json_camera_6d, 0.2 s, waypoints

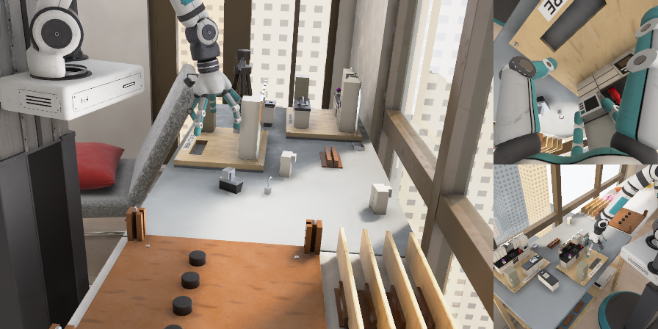R -77 -114 1390, 17 93 34, 98 -11 -18, 103, tips 0 -58 147, 113 -37 129, 30 52 146, -30 52 146, -113 -36 129. Base. Camera 518, 4 -93 -37
{"arm": {"position": [-0.077, -0.114, 1.390], "rotation": [0.126, -0.357, 0.926, 0.978, -0.111, -0.176], "gripper": 0.103, "thumb": [0.000, -0.058, 0.147], "index": [0.113, -0.037, 0.129], "middle": [0.030, 0.052, 0.146], "ring": [-0.030, 0.052, 0.146], "little": [-0.113, -0.036, 0.129]}, "base": [0.000, 0.000, 0.000]}

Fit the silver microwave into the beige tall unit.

{"arm": {"position": [-0.077, -0.114, 1.390], "rotation": [0.126, -0.357, 0.925, 0.978, -0.111, -0.177], "gripper": 0.101, "thumb": [0.000, -0.058, 0.147], "index": [0.113, -0.036, 0.129], "middle": [0.031, 0.049, 0.147], "ring": [-0.030, 0.050, 0.147], "little": [-0.113, -0.036, 0.129]}, "base": [0.000, 0.000, 0.000]}
